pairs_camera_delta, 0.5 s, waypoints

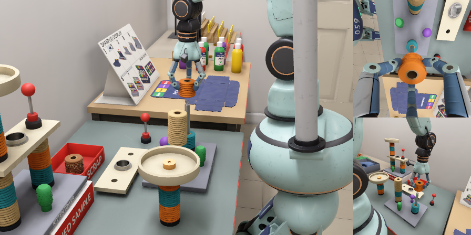R 35 -109 1344, 1 92 40, -80 -24 56, 50, tips 0 -32 146, 28 17 146, -30 16 146. Base. Camera 706, 0 -92 -40

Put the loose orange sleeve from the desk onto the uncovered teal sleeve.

position x=+2 y=+48 z=+19 grip=-15 thumb thumb_x=+0 thumb_y=+8 thumb_z=-3 index index_x=-11 index_y=-5 index_z=-3 middle middle_x=+13 middle_y=-6 middle_z=-4 | base forward=+0 left=+0 turn_left=+0.0
